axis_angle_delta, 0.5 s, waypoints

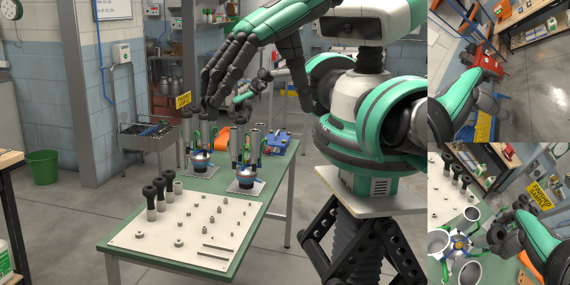R 183 -721 301, 0 -3 -100, 98 -21 0, 45, tips 15 16 124, 25 75 125, 7 77 125, -10 43 56, -22 42 51. L 381 462 667, 0 0 -100, -100 0 0, 96, tips 15 12 123, 21 -106 124, 4 -106 125, -13 -107 122, -28 -104 102. Base. Camera 486 902 780, -11 -94 -34, -99 11 -1

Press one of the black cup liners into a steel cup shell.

right position: -0.1 -0.2 -0.1; rotation: 0.70 0.69 0.19 0.6; gripper: 3.0; thumb: 0.4 4.3 -1.5; index: -0.3 -2.1 -0.5; middle: -0.1 -2.2 -0.7; ring: 0.0 0.0 0.0; little: 0.0 0.0 0.0
left position: 0.1 -0.4 0.2; rotation: 0.98 0.22 0.03 0.2
base: 0.0 0.0 0.0
